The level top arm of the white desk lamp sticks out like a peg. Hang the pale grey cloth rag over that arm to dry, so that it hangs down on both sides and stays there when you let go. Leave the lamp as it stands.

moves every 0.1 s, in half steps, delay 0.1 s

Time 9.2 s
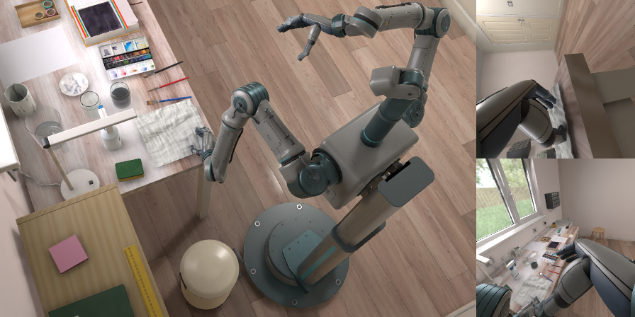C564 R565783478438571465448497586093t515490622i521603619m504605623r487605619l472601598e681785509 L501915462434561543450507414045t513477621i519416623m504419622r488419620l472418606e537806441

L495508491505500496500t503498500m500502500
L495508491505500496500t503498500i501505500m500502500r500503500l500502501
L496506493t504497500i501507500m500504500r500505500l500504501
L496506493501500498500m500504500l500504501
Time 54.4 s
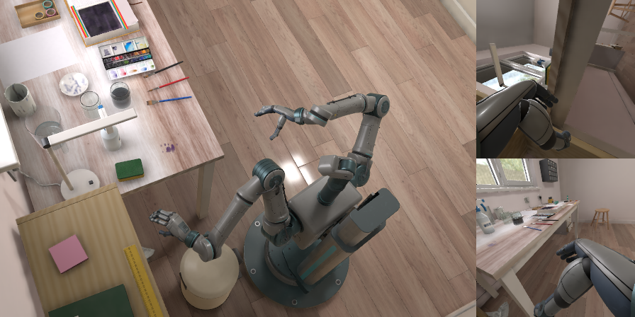C564 R565910478438571465448497586093t515490622i521603619m504605623r487605619l472601598e681911509 L469939388419557513533563430060t515490622i521415623m504415623r488415620l472414605e563883415

R500538500e500540500 L500540500e500540500
R500542500e500542500 L500542500e500542500
R500542500e500542500 L500542500e500542500
R500544500e500542500 L500542500e500542500
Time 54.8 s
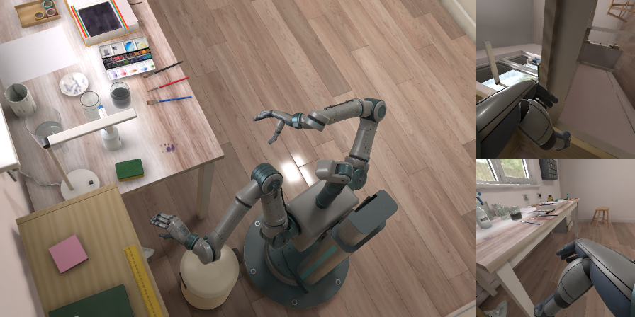C564 R565918478438571465448497586093t515490622i521603619m504605623r487605619l472601598e681920509 L469948388419557513533563430060t515490622i521415623m504415623r488415620l472414605e563892415

R500542500e500540500 L500542500e500540500
R500540500e500540500 L500540500e500540500
R500538500e500538500 L500538500e502540501
R500538500e500540500 L500538500e502540501
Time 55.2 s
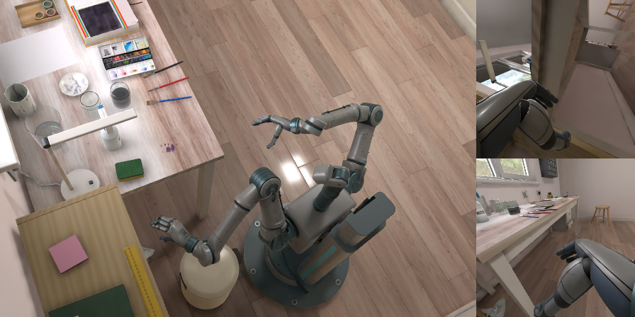C564 R565928478438571465448497586093t515490622i521603619m504605623r487605619l472601598e681929509 L469957388419557513533563430060t515490622i521415623m504415623r488415620l472414605e563902415

R500542500e500542500 L500542500e500542500
R500542500e500542500 L498542501e500540500
R500542500e500542500 L500542500e500542500
R500534500e498538499 L500534500e503542503
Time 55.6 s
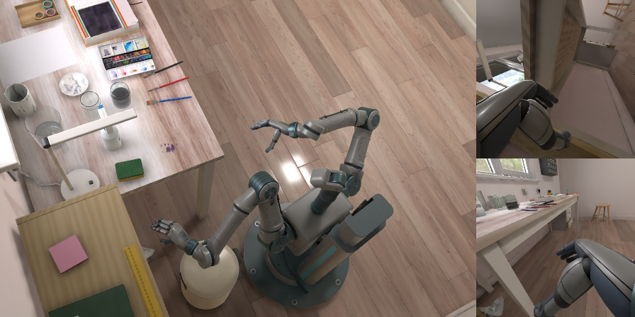C564 R565937478438571465448497586093t515490622i521603619m504605623r487605619l472601598e681938509 L469966388419557513533563430060t515490622i521415623m504415623r488415620l472414605e563911415

R500528500e498536499 L500528500e507540504
R500518500e498524499 L500518500e505526503
hold
hold
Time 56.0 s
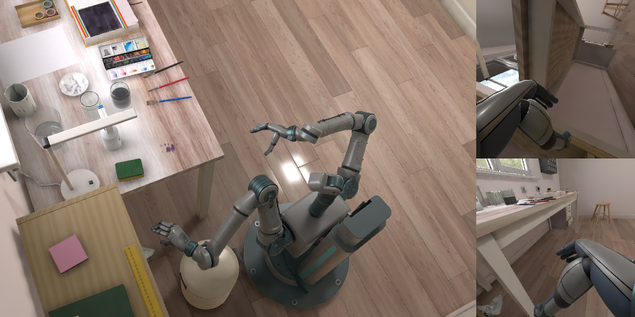C564 R565943478438571465448497586093t515490622i521603619m504605623r487605619l472601598e681945509 L469972388419557513533563430060t515490622i521415623m504415623r488415620l472414605e564919416

hold
hold
hold
L493510511496496499500i500501500m500501500l500498500
L486516523493490498500t500495500i500499500r500502500l500501501
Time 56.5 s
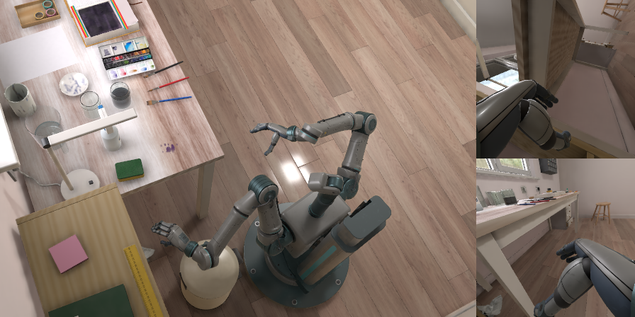C564 R565943478438571465448497586093t515490622i521603619m504605623r487605619l472601598e681945509 L469972388419557513533563430060t515490622i521415623m504415623r488415620l472414605e564918416

L475524537488486495500t500498500i500501500m500502500l500499500
L473528542486484496500t500499500i500501500l500502501
L482520530491488498500t501494499m500502500e517516528
L495508510t501485497i500505500m500504499e521480479
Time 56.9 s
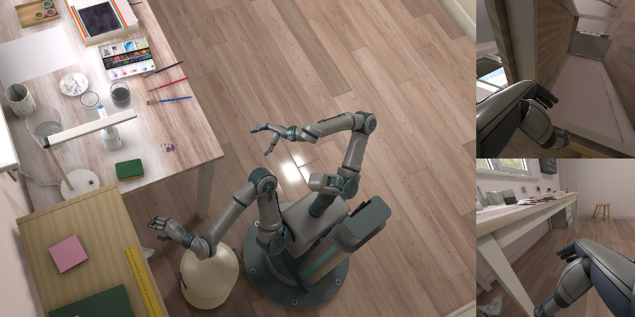C564 R565943478438571465448497586093t515490622i521603619m504605623r487605619l472601598e681945509 L464977395420560500542556428056t515487622i521416623m504416623r488416620l472413605e565926428

L500500500500500500500t500499500i500498500m500501500e520466454
Lt500496500i500502500m500502500e518466449
L499502502t499509501m500499500r500501500l500502500e518470455
L485514521493492498500t500502500i500499500m500501500e513494496
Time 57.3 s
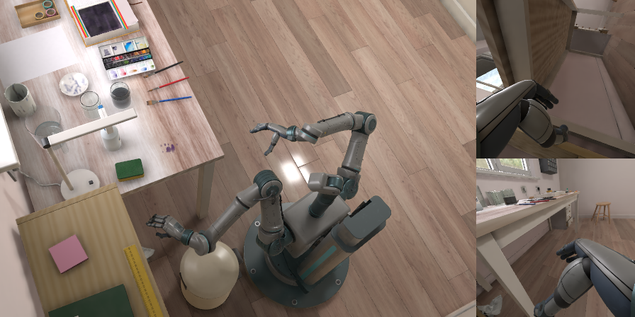C564 R565943478438571465448497586093t515490622i521603619m504605623r487605619l472601598e681946509 L464978396420560498543555428049t515481622i521416623m504418623r488416620l472415605e569920421

L475528541486484496500t500506500i500499499m500499500e511518536
L479524535488486495500t500499500i500498500m500501500r500501500e510508520
Lt501493499i500502500m500502500e510486476
L501502502t500502500m500499500l501502501e508474450
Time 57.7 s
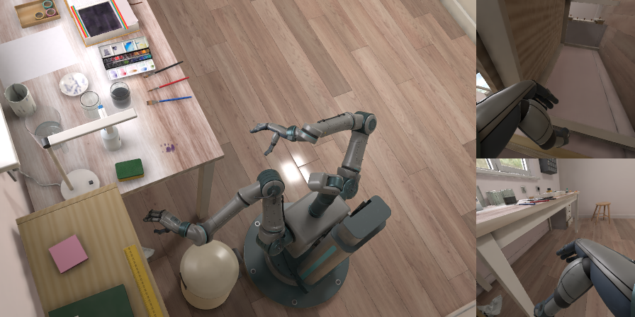C564 R565943478438571465448497586093t515490622i521603619m504605623r487605619l472601598e681945509 L460982401422561487550549429052t515485622i521417623m504419623r488417620l472417605e572920422

Lm500499500e506472442
L497504505t499505501m500499500r500501500l500498500e503480455
L484514524493492498500m500501500l499500500e496506514
L474526539486484496500t500499500r500502500e494530562
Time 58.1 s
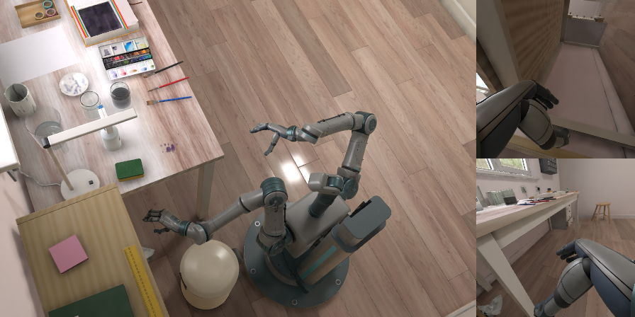C564 R565943478438571465448497586093t515490622i521603619m504605623r487605619l472601598e681945509 L460983402422561487550549429052t515486622i521418623m504418623r488418620l473418606e573915411

L477526536487486498500
L486518523493492498500l500501500
L491508513498496499500
L497502505t500497500i500498500m500501500
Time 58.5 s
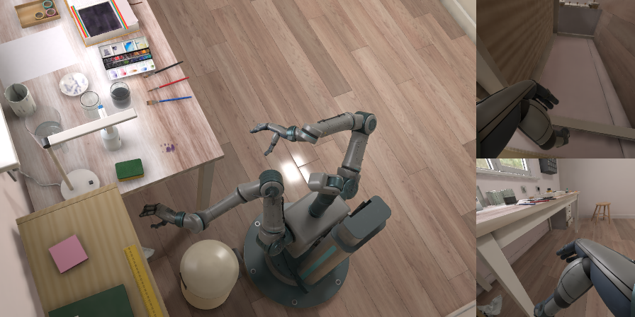C564 R565943478438571465448497586093t515490622i521603619m504605623r487605619l472601598e681945509 L455988408425562475558542430051t515485622i521418623m504419623r488419620l472418606e572921422

Lt501490499i500502500m500503500
Lt500501500i500501499m500501500
Li500501499m500499500
L496502501498500501500i500501500
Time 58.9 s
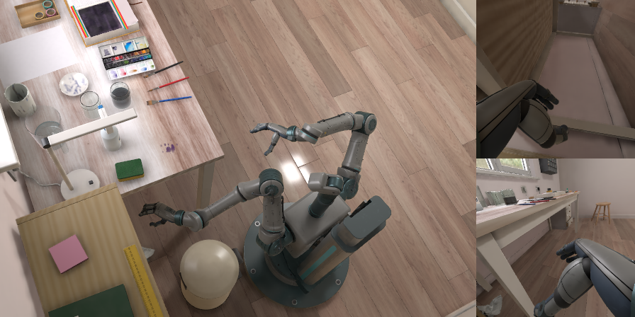C564 R565943478438571465448497586093t515490622i521603619m504605623r487605619l472601598e681945509 L455988409426562474559542431044t515479621i521419623m504421623r488420620l472418606e572921423

L490512507496500501500m500499500l501502501e485502500
L479524515495500504500e470504497
L468538520495500504500l500501500e455508497
L461550524493500504500l500498500e442512494
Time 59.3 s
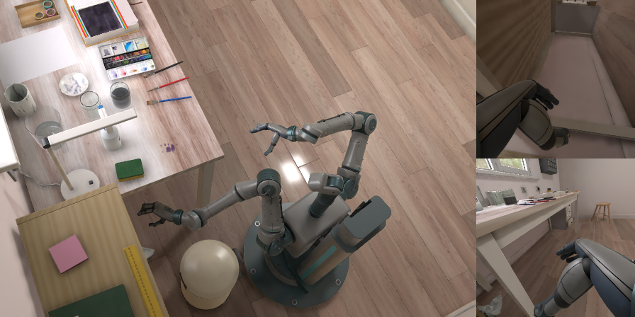C564 R565943478438571465448497586093t515490622i521603619m504605623r487605619l472601598e681945509 L452990411425560473558541430050t515485622i521420623m504420623r488420620l473420607e569922423

L459562525490496503500e433516493
L458574521489492503500e426522491
L460584514488488502500e421530486
L466596504489482497500e420536482
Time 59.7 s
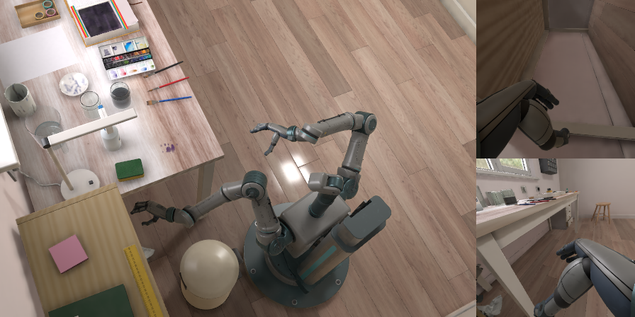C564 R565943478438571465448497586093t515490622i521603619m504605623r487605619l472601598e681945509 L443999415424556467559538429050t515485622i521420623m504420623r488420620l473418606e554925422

L475598495488478493500e423540479
L483604486488474489500e424544475
L494600479489474484500e431544473
L503596474488474481500e441542472
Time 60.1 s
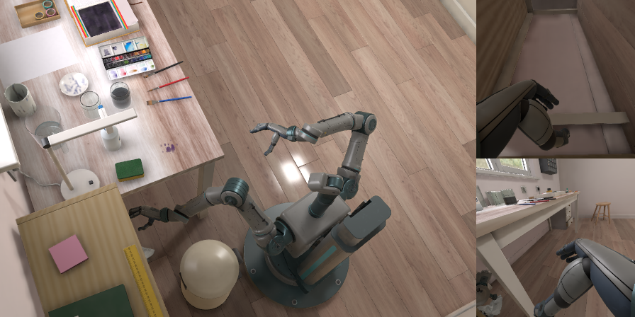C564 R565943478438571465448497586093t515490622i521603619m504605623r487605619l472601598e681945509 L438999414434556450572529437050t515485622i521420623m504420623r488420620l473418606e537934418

L509584474490476480500e450540473
L513574475492478479500e462534476
L513556480495484483500e471528479
L511540486496488487500e481520485
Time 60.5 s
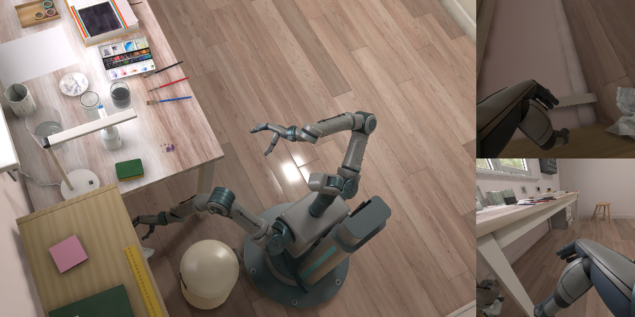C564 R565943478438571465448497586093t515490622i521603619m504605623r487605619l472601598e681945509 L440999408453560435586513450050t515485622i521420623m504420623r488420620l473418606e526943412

L507520494498494492500e489510491
hold
hold
hold
